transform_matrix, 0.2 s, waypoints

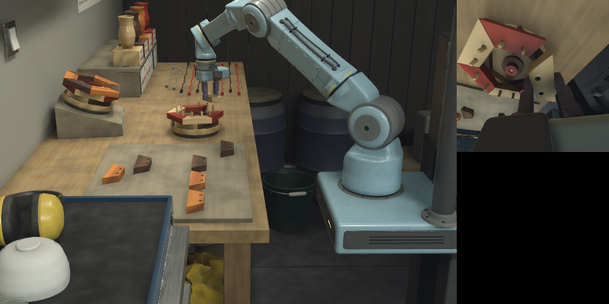R 494 -457 108, -1 2 -100, -80 -60 0, 30. Camera 429 1436 603, 0 -94 -34, -100 0 0
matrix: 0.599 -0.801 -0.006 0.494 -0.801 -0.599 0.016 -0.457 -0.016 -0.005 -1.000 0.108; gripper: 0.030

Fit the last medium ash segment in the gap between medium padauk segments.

matrix: 0.598 -0.801 -0.006 0.494 -0.801 -0.599 0.015 -0.457 -0.016 -0.004 -1.000 0.106; gripper: 0.001
